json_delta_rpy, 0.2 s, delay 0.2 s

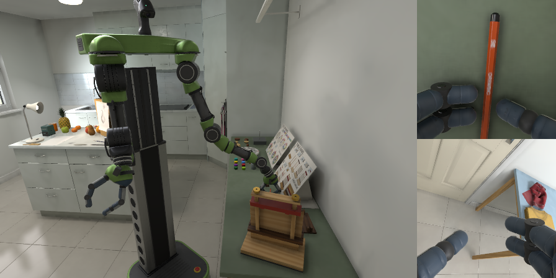R 404 -467 1200, 13 -77 -62, -60 -56 57, 38, tips 0 -28 145, 12 27 146, -12 27 147. L 465 510 800, 0 0 -100, 90 43 0, 17, tips 0 17 129, 12 -17 130, -12 -16 130. Base. Camera 1092 -660 1618, -67 67 -32, 72 70 -3

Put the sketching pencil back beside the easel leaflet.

{"right": {"position": {"x": 0.4, "y": 0.3, "z": 0.0}}, "left": {"position": {"x": 0.2, "y": 0.1, "z": 23.4}, "rotation": {"roll": 0.9, "pitch": -1.5, "yaw": 0.0}, "grip": 0.16}}
